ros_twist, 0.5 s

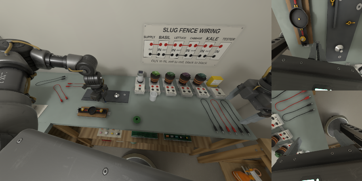R 428 -355 271, 0 0 -100, -100 -7 0, 110. L 430 330 87, 1 0 -100, 99 -13 1, 6. Base. Camera 126 19 615, 64 16 -75, 24 -97 0

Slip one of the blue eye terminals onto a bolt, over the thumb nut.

right_twist: {linear: {x: 0.000, y: 0.000, z: 0.000}, angular: {x: 0.00, y: 0.00, z: 0.00}}
right_gripper: {position: 0.110}
left_twist: {linear: {x: -0.084, y: -0.019, z: -0.011}, angular: {x: 0.00, y: -0.01, z: 0.48}}
left_gripper: {position: 0.000}
cmd_vel: {linear: {x: 0.000, y: 0.000}, angular: {z: 0.000}}
